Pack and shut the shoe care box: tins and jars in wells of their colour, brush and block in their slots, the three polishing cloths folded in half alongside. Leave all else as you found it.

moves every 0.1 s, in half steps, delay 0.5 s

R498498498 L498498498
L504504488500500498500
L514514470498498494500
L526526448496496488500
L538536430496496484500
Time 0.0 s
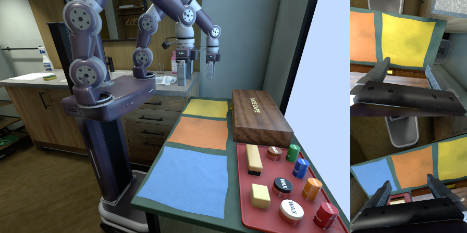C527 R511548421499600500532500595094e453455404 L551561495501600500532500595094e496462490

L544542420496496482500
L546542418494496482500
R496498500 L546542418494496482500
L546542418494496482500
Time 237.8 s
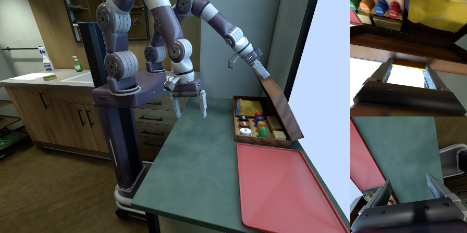C527 R514572390514599494410516540092e471457412 L606550451567572482527500596080e516471490

L472526512504500509500e500498498
L472528512504500509500e502502498
L474526511503500507500e501502496
Re500500500 L478526510503500507500e505500495
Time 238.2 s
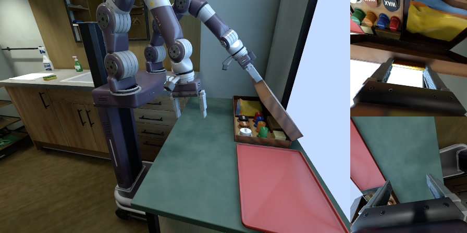C527 R514572390514599494410516540092e471457412 L599554453563576483527500596080e514470491

L483522509503500507500
hold
L499508504
L501506504
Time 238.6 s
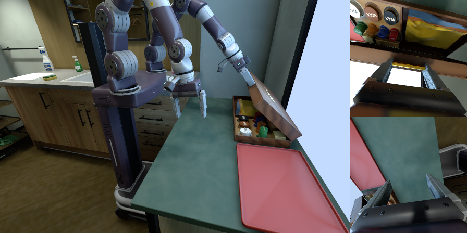C527 R514572390514599494410516540092e470458412 L594560455558580484527500596080e514469491

hold
Re489510504
L499510504501498504500
L493516505501498506500
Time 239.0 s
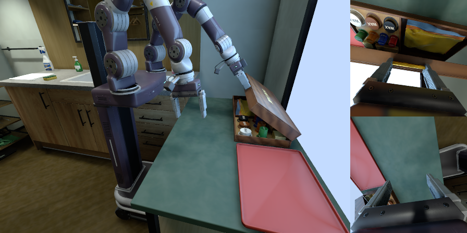C527 R514572390514599494410516540092e471458412 L590563456555582485527500596080e514469490

L489524508503500507500
L485532509504500509500
L482538510505500513500
L483538509505498513500
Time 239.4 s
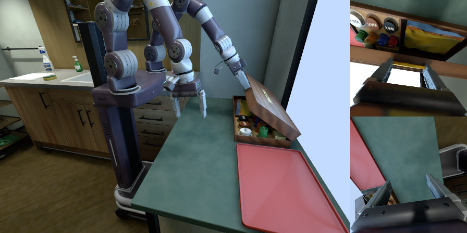C527 R514572390514599494410516540092e470458412 L590563456555582485527500596080e514469490

L485542509505500513500
L487544509505500513500
L491540506504500511500
L495540505504498511500
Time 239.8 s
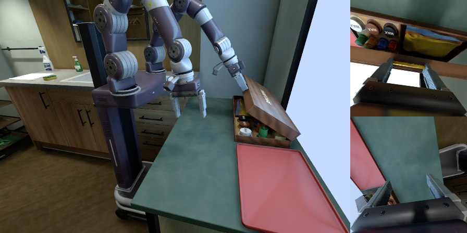C527 R514572390515599494410516540092e469459412 L587566457552584486527500596080e514470490

L497538505504498511500
L497538505504498511500
L499536504504498509500
L500532502503498507500
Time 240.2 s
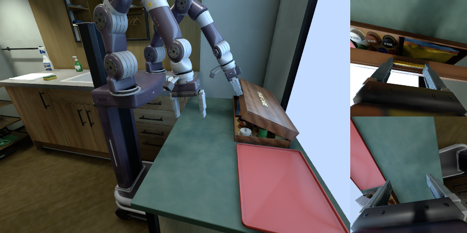C527 R513572390515599494410516540092e469459412 L582573458544589488527500596080e516472489

L502526502501498506500
L504524501501498506500
L504520501503498506500
L504520499501498506500
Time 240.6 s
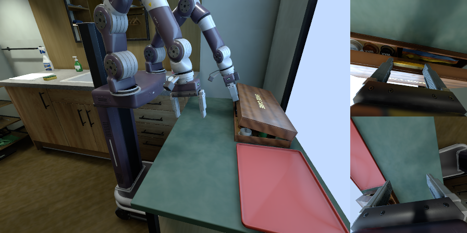C527 R514572390515599494410516540092e469459412 L579581459537592490527500596080e520475487

L506516499501498504500
L506514499500498502500
L508510498
L508508498500498500500
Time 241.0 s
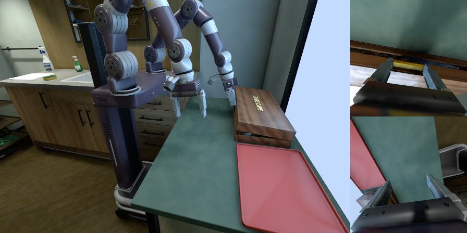C527 R514572390515599494410516540092e469459412 L577588460531595491527500596080e523478486

L508506498500498502500
L508508498
L508510498
L506510499
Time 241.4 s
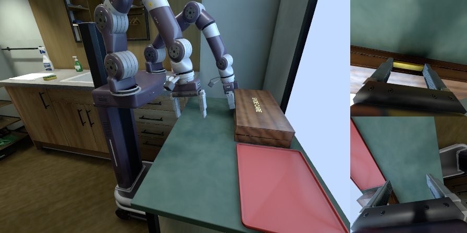C527 R514572390514599494410516540092e469459412 L576592460526596493527500596080e525481485

hold
L506504499498498500500
hold
hold
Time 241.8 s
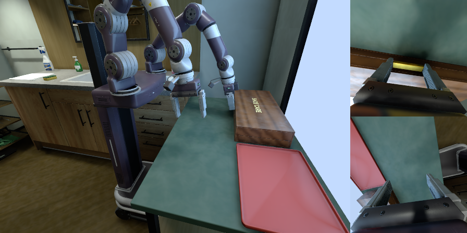C527 R514572390515599494410516540092e469459412 L576593460524597494527499596080e526483484

L504502501500498498514
L501502504
L500500502
hold
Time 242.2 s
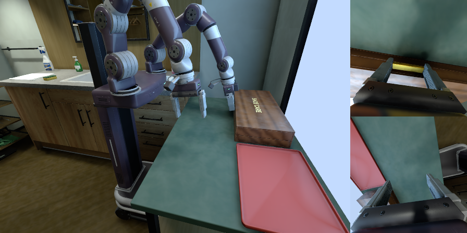C527 R514572390514599494410516540092e469459412 L576594460524597494527500596080e526483484

L496492501
L491486504
L483482505
L477476509
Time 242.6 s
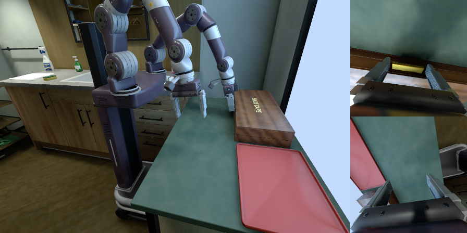C527 R514572390514599494410516540092e469459412 L576595461525597493527500596094e526483484

L469468516500498502500
L459462528501498504500
L451458540501496506500
L446456549501494506500
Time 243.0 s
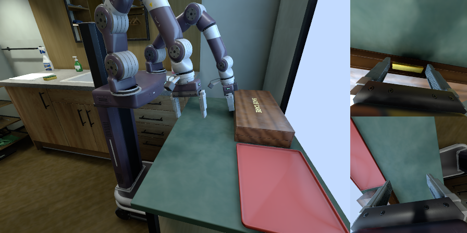C527 R514572390514599494410516540092e469459413 L576593461525597494527500596094e525482485

L445454553502494508500
L444452556502494508500
L444452556504494509500
L445454553504494509500
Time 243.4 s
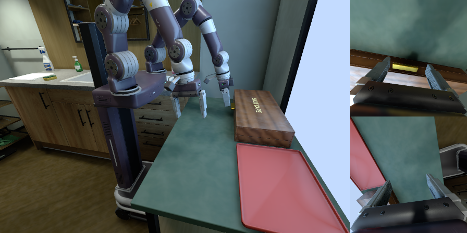C527 R514572390514599494410516540092e469459413 L570588463524597494526500597094e520475487

L455464543502496508500
L468474533501496506500
L481484518
hold
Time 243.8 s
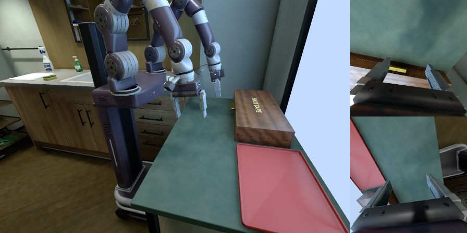C527 R514572390514599494410516540092e469459412 L558578475520598495522500598094e511464495

hold
L498500500
hold
hold
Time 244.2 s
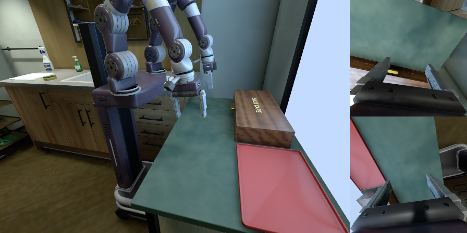C527 R514572390514599494410516540092e469459412 L549570484516599497518500598094e502458502

hold
hold
hold
hold
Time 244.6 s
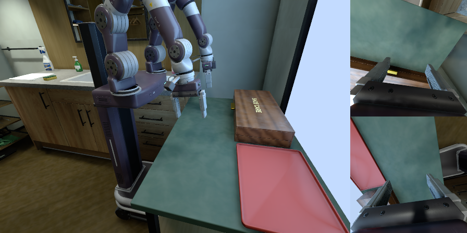C527 R514572390514599494410516540092e469459412 L548569485515599498518500598094e501457502

hold
hold
hold
hold
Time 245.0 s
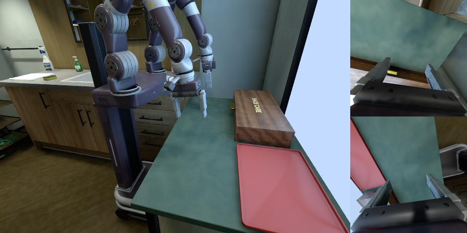C527 R514572390514599494410516540092e469459412 L548569485515599498518500598094e501457502

hold
hold
hold
hold
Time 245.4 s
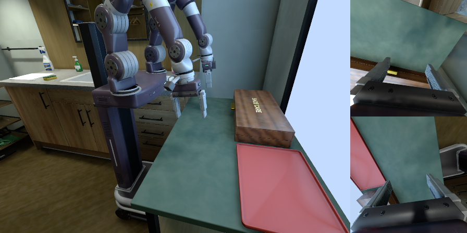C527 R514572390514599494410516540092e469459412 L548569485515599498518500598094e501457502

done
